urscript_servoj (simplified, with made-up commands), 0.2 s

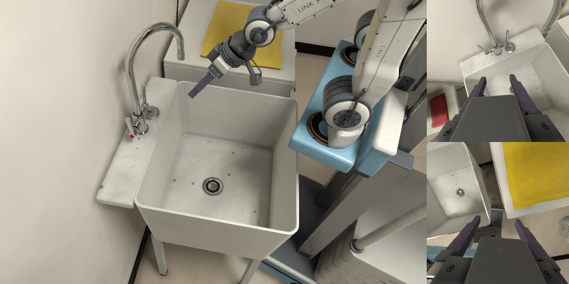R joints -7 0 115 0 64 7, 591 -146 1162, 0 0 -100, 0 -100 0, 80. L joints 16 -5 139 0 15 -15, 637 286 1121, 51 15 -85, 4 -99 -14, 54. Torso joints 770. Camera 342 811 1671, 25 -55 -79, -87 -48 6
right: servoj([-0.1260, 0.0000, 2.0156, -0.0002, 1.1256, 0.1262])
right: rq_move(0)
left: servoj([0.2755, -0.0926, 2.4176, -0.0035, 0.2542, -0.2690])
left: rq_move(83)
set_torso([0.770])

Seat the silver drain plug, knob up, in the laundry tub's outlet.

right: servoj([-0.1260, 0.0009, 2.0152, -0.0001, 1.1256, 0.1261])
left: servoj([0.2004, 0.0994, 2.5181, 0.0477, -0.2052, -0.1827])
left: rq_move(105)
